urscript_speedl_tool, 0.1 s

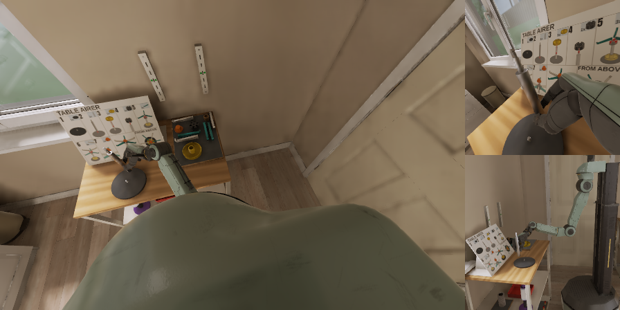R -517 702 366, -65 64 -40, -51 3 86, 5, tips 21 38 148, 22 72 150, 8 54 76, -14 51 67. Base. Camera 796, 0 86 52, 100 0 0

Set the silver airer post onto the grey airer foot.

speedl(in_tool([0.045, -0.105, 0.071, 0.00, 0.00, 0.00]), a=5)
rq_move(255)
set_thumb([0.000, 0.000, 0.000])
set_index([0.000, 0.000, 0.000])
set_middle([0.000, 0.000, 0.000])
set_ring([0.000, 0.000, 0.000])
set_base([0.000, 0.000, 0.00])
